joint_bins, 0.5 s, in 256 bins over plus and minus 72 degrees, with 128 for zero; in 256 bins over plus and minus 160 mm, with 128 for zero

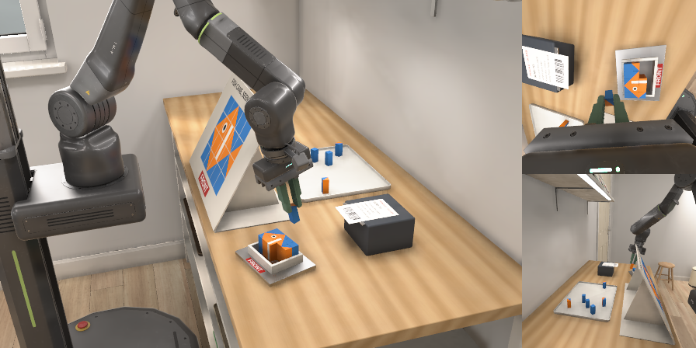R joints 40 45 81 15 48 -155, 466 -370 114, 21 7 -98, -94 -27 -22, 15. Torso joints 478. Base. Camera 163 -1298 650, 23 87 -43, 96 -27 -3

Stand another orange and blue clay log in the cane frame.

143 130 126 129 131 112 29 128 128 128 128
